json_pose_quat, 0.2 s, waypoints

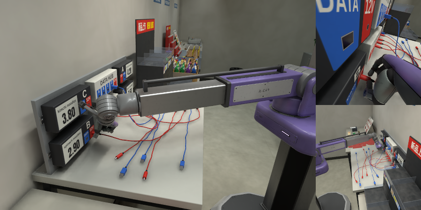R 873 -81 896, 44 -13 -89, -39 -92 -6, 0, tips 13 35 104, 19 60 104, 7 33 70, -7 29 65, -17 31 57. Base. Camera 790 711 1354, -19 -90 -39, -98 20 2
{"arm": {"position": [0.873, -0.081, 0.896], "rotation": [0.020, 0.951, -0.202, 0.233], "gripper": 0.000, "thumb": [0.013, 0.035, 0.104], "index": [0.019, 0.060, 0.104], "middle": [0.007, 0.033, 0.070], "ring": [-0.007, 0.029, 0.065], "little": [-0.017, 0.031, 0.057]}, "base": [0.000, 0.000, 0.000]}

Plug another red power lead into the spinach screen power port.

{"arm": {"position": [0.847, -0.073, 0.922], "rotation": [0.007, 0.964, -0.169, 0.206], "gripper": 0.006, "thumb": [0.016, 0.029, 0.104], "index": [0.017, 0.067, 0.105], "middle": [0.007, 0.033, 0.078], "ring": [-0.009, 0.029, 0.069], "little": [-0.017, 0.031, 0.064]}}
